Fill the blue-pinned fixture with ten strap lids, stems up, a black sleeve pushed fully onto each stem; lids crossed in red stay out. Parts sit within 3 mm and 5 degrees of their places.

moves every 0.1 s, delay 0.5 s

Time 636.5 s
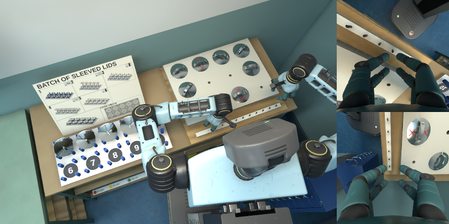C569 R622762374500600500465500594025t519479631i519521631m481520631r481479631e675717320 L554793348499600500437500422013t519514631i519485631m481485631r481515631e479744334

hold
L497500499
hold
hold
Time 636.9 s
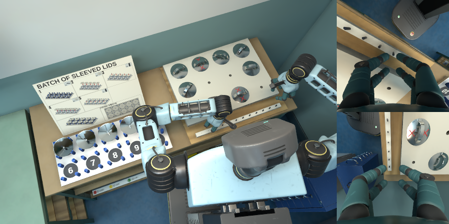C569 R622762374500600500465500594025t519479631i519521631m481520631r481479631e675717319 L554794348500600500437500423013t519514631i519485631m481485631r481515631e479744334

hold
hold
L499504498
L499508498
L499511499
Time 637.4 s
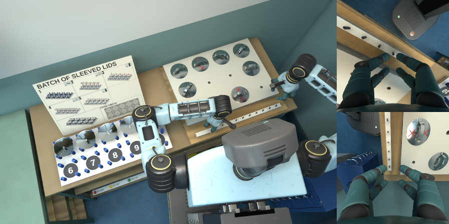C569 R622762374500600500465500594025t519479631i519521631m481520631r481479631e675717319 L554794348500600500437500423013t519514631i519485631m481485631r481515631e479744334

L499511499
hold
hold
hold
hold
